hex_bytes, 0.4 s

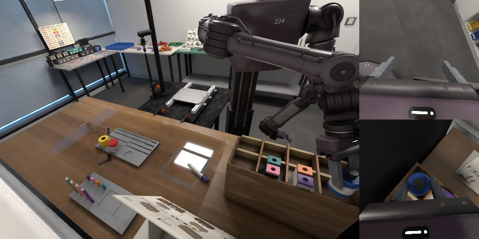R 391 416 247, 13 87 -48, -96 0 -27, 49. L 623 853 833, 68 72 14, 54 -36 -77, 110. Base. Camera 1576, -6 60 80, 100 10 0

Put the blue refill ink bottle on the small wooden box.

748803959800800800A59800800800800800800000800800800
